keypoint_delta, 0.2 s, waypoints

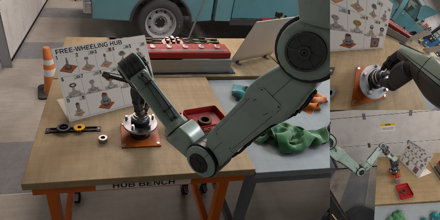R -46 647 954, -1 100 0, 37 1 93, 22, tips 18 35 148, 31 77 150, 8 75 149, -13 51 67. Camera 774, 4 56 83, 100 -7 0

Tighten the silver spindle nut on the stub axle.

R497499501504501517503500486t502504499i499498499m500499499r500501500
